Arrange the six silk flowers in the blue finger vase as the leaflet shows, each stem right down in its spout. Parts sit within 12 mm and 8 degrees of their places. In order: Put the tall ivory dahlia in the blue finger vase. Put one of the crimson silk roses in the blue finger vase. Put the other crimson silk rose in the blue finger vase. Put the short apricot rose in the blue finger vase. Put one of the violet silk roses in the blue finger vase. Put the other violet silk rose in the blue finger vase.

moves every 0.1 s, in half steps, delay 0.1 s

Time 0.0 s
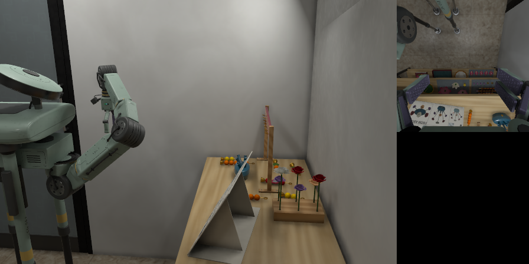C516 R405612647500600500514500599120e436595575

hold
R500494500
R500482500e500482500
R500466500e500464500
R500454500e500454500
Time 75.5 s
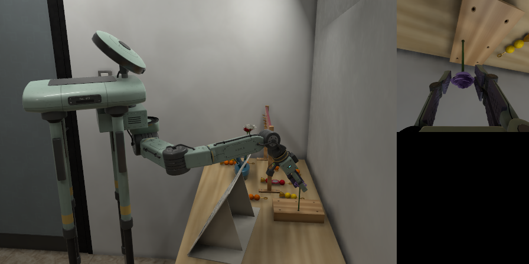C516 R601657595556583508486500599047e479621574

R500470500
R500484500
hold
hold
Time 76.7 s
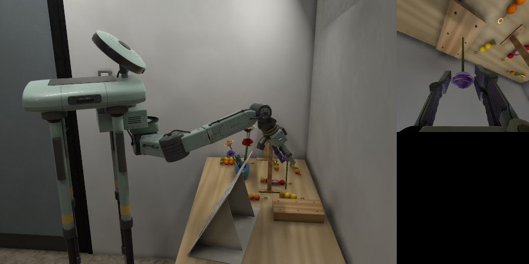C516 R590636612550585514464506593047e477609575

R438464590492470504500e496474506
R437468592492472504500e500474508
R438470590492472504500e504474512
R437470592492470504500e508474514
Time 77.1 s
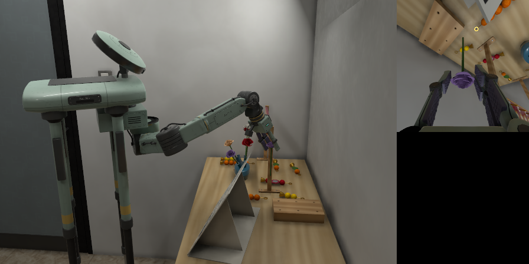C516 R574627634544588519443512581047e475601576

R437474592492470506500e514474518
R439476592490470506500e522476520
R439478594490470504500e540496522
R441478596490470504500e548496528
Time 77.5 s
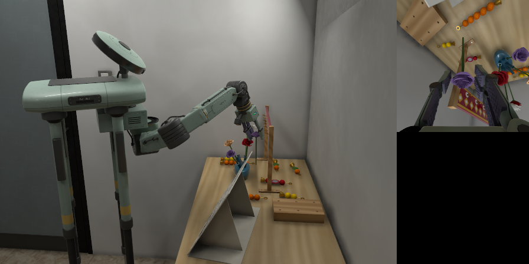C516 R561622654537590521426515565047e480597581

R445482596490470504500e548488536
R447486600488470504500e564496546
R455492600488470502500
R461496606488468502500
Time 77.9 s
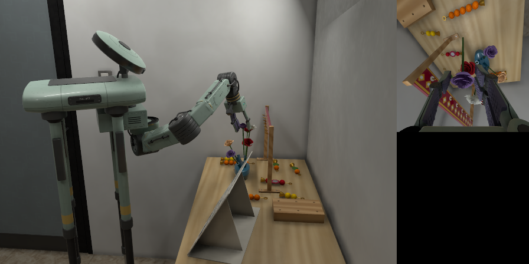C516 R550618672531593521414518549047e489596587

R471502608488468502500
R481510608488468502500e576498586
R491518608488468502500e575506594
R501526608486468502500e561498598
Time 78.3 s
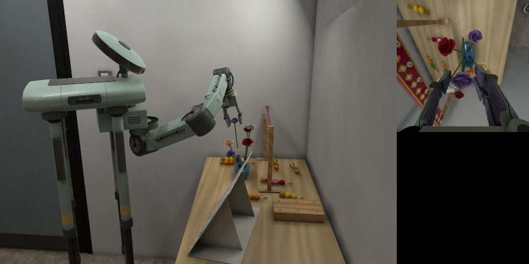C516 R544619698524595518404520521047e508593609

R507530606486470500500e549494600
R511536604486470500500e543498602
R511542600486470502500e539504606
R509546600484472504500e533510610
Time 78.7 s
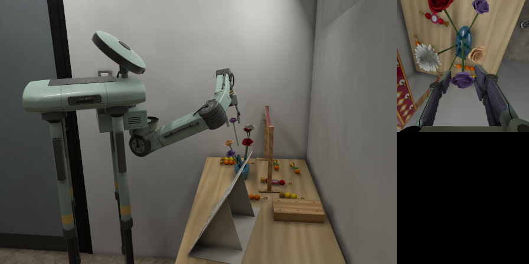C516 R545626721519598511402519496047e518593633

R501552596482474506500e525512614
R493556592480474508500e519518616
R490558578480474510500e513526606
R488560562482476510500e507528592
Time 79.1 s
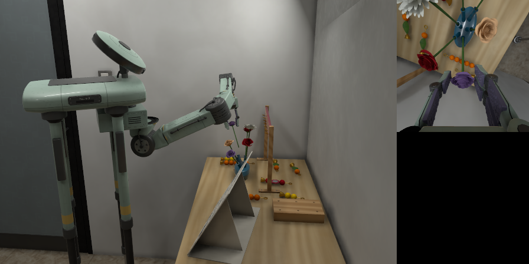C516 R545636740512599501404512476047e522595652

R492552536486482508500e504524558
R498538510490488506500e500508524
R500520498e498498504
R500506498500498500500
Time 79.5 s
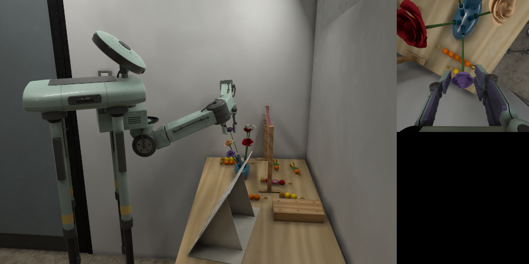C516 R543647748506599491407502462047e523600666

hold
hold
R502506492
R504512486
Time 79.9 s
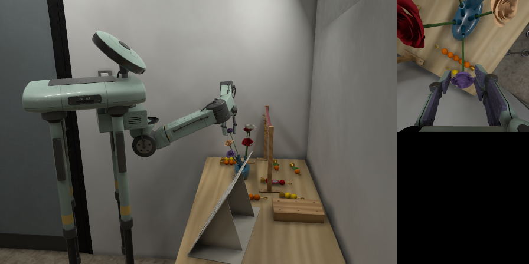C516 R543648748506599491408502461047e523599665

R506516484
R508516484
R508522482
R508526480
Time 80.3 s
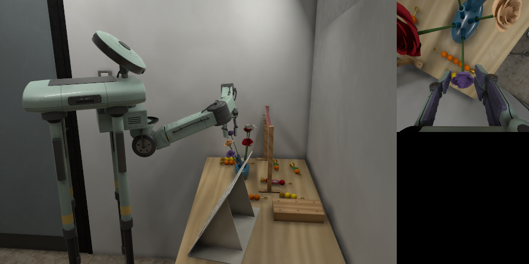C516 R545652745506599491408502461047e524602661

R508526482
R508522484
R506512490
R502504496
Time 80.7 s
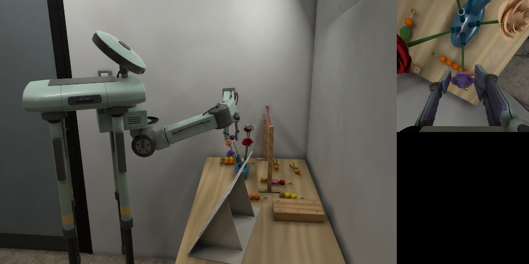C516 R546657741506599491408502461047e525604658

hold
hold
R500500498500500500515
R500500498500500500512
